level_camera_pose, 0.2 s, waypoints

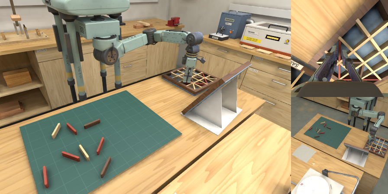R 278 493 973, 0 100 0, 10 0 100, 12. Base. Camera 548, 2 55 84, 100 -4 0
R569623493500600500510500600012 B500500500

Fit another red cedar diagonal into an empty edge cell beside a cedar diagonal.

R567618491500600500509500600015
